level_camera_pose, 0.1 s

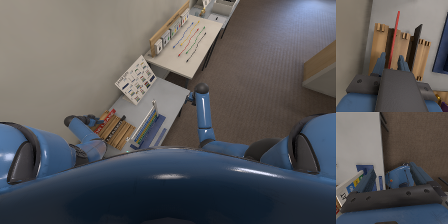R 184 735 416, -2 99 14, 94 7 -32, 94. L -559 861 331, 19 91 38, 89 0 -46, 36. Base. Camera 1039, 0 90 43, 100 0 0
R546684354498599514594507468094 L360715333519591538589500454036 B500500500

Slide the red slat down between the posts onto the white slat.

L360721333519591538589500454036
